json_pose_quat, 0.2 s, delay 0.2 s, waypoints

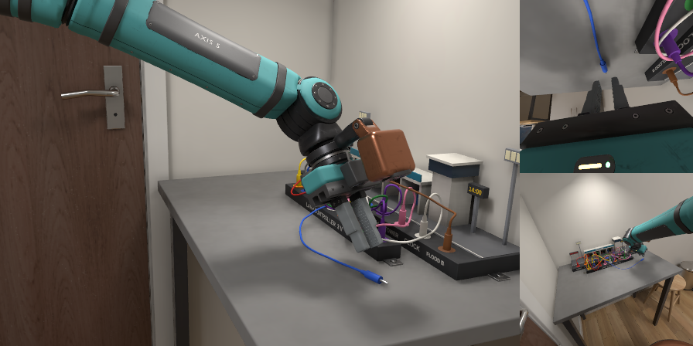R 669 -139 58, 21 -57 -80, 94 34 0, 20. Camera 292 -757 342, 31 92 -25, 95 -32 1
{"arm": {"position": [0.669, -0.139, 0.058], "rotation": [0.261, 0.543, 0.777, -0.181], "gripper": 0.020}}

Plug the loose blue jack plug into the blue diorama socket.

{"arm": {"position": [0.673, -0.145, 0.023], "rotation": [0.358, 0.521, 0.732, -0.256]}}
